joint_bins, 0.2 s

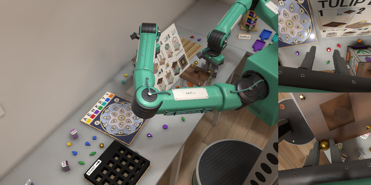R joints 103 4 -94 115 -79 81 15, 362 95 177, 0 0 -100, 100 7 0, 22. L joints 117 70 -103 111 -77 99 45, 503 396 262, -1 0 -100, 7 -100 -1, 40. Torso joints 587. Base. Camera -318 1025 1176, 56 -39 -73, -58 -82 -1

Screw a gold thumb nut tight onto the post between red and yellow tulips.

136 127 122 128 133 121 216 0 128 128 128 128 128 128 128 93 127 128 128 128
